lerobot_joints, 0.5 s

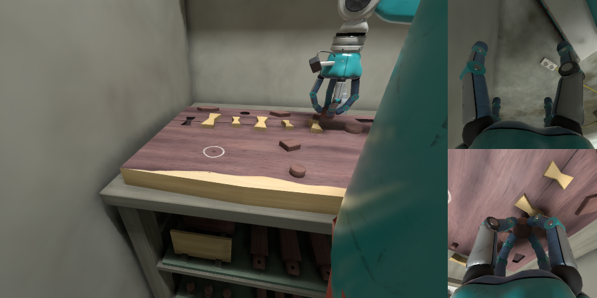R joints -40 69 42 119 80 -98 73, 198 -585 896, -1 0 -100, 34 -94 0, 26, tips 0 -19 123, 20 0 123, 0 21 123, -20 0 123. L joints -11 32 -55 56 -162 23 -49, 44 375 378, 0 0 -100, 0 -100 0, 126, tips 0 73 123, 73 0 123, 0 -73 123, -73 0 123. Torso joints 423. Base. Head -52 30. Camera 132 -71 1040, 53 -68 -50, -79 -61 0
{"right_j1.pos": -40.1, "right_j2.pos": 68.6, "right_j3.pos": 42.2, "right_j4.pos": 118.5, "right_j5.pos": 79.6, "right_j6.pos": -97.6, "right_j7.pos": 72.9, "right_grip.pos": 21, "right_thumb_x.pos": 0.0, "right_thumb_y.pos": -19.1, "right_thumb_z.pos": 123.0, "right_index_x.pos": 19.6, "right_index_y.pos": 0.0, "right_index_z.pos": 122.5, "right_middle_x.pos": 0.0, "right_middle_y.pos": 20.7, "right_middle_z.pos": 123.0, "right_ring_x.pos": -20.4, "right_ring_y.pos": 0.0, "right_ring_z.pos": 123.1, "left_j1.pos": -11.2, "left_j2.pos": 32.0, "left_j3.pos": -55.0, "left_j4.pos": 56.3, "left_j5.pos": -162.0, "left_j6.pos": 23.5, "left_j7.pos": -49.3, "left_grip.pos": 100, "left_thumb_x.pos": 0.0, "left_thumb_y.pos": 72.7, "left_thumb_z.pos": 123.1, "left_index_x.pos": 72.8, "left_index_y.pos": 0.0, "left_index_z.pos": 123.1, "left_middle_x.pos": 0.0, "left_middle_y.pos": -72.8, "left_middle_z.pos": 123.1, "left_ring_x.pos": -72.8, "left_ring_y.pos": 0.0, "left_ring_z.pos": 123.1, "t1.pos": 422.7, "forward.pos": 0.0, "left.pos": 0.0, "turn_left.pos": 0.0, "pan.pos": -52.1, "tilt.pos": 30.2}

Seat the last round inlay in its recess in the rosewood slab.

{"right_j1.pos": -8.4, "right_j2.pos": 83.8, "right_j3.pos": 9.4, "right_j4.pos": 103.3, "right_j5.pos": 83.7, "right_j6.pos": -91.3, "right_j7.pos": 79.6, "right_grip.pos": 9, "right_thumb_x.pos": 0.0, "right_thumb_y.pos": -9.1, "right_thumb_z.pos": 119.0, "right_index_x.pos": 8.2, "right_index_y.pos": 0.0, "right_index_z.pos": 117.7, "right_middle_x.pos": 0.0, "right_middle_y.pos": 7.4, "right_middle_z.pos": 117.2, "right_ring_x.pos": -7.1, "right_ring_y.pos": 0.0, "right_ring_z.pos": 117.2, "left_j1.pos": -11.2, "left_j2.pos": 32.0, "left_j3.pos": -55.0, "left_j4.pos": 56.3, "left_j5.pos": -162.0, "left_j6.pos": 23.4, "left_j7.pos": -49.3, "left_grip.pos": 100, "left_thumb_x.pos": 0.0, "left_thumb_y.pos": 72.7, "left_thumb_z.pos": 123.1, "left_index_x.pos": 72.8, "left_index_y.pos": 0.0, "left_index_z.pos": 123.1, "left_middle_x.pos": 0.0, "left_middle_y.pos": -72.8, "left_middle_z.pos": 123.1, "left_ring_x.pos": -72.8, "left_ring_y.pos": 0.0, "left_ring_z.pos": 123.1, "t1.pos": 422.7, "forward.pos": 0.1, "left.pos": -0.1, "turn_left.pos": 0.0, "pan.pos": -52.0, "tilt.pos": 30.2}
